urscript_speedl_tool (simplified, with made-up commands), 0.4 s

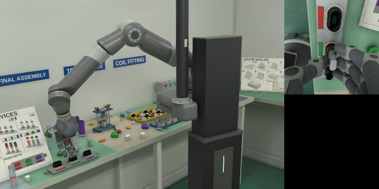R -333 570 1260, 6 98 21, -70 -11 71, 11, tips 0 -16 175, 30 14 178, 0 18 178, -30 14 178. Base. Camera 1434, -1 24 97, 100 3 0

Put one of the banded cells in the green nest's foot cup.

speedl(in_tool([0.004, -0.002, 0.019, 0.00, 0.00, 0.00]), a=5)
rq_move(255)
set_thumb([0.000, 0.000, 0.000])
set_index([0.000, 0.000, 0.000])
set_middle([0.000, 0.000, 0.000])
set_ring([0.000, 0.000, 0.000])
set_base([0.000, 0.000, 0.000])
